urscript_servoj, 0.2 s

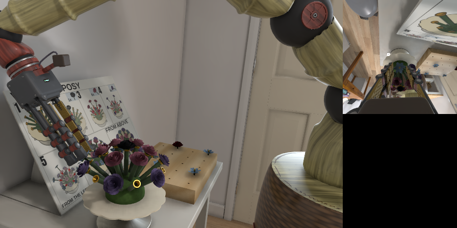R joints -10 45 11 61 5 97 7, 618 130 164, -58 -1 -81, 3 -100 -1, 40. Torso joints 132. Base. Camera 368 641 390, 11 -96 -25, -99 -14 7
servoj([-0.1734, 0.7892, 0.2004, 1.0612, 0.0932, 1.6991, 0.1277])
rq_move(178)
set_torso([0.132])
set_base([0.000, 0.000, 0.0000])

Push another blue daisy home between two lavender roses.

servoj([-0.1717, 0.8034, 0.1906, 1.0402, 0.0925, 1.7158, 0.1277])
rq_move(160)
set_base([0.000, 0.000, -0.0002])
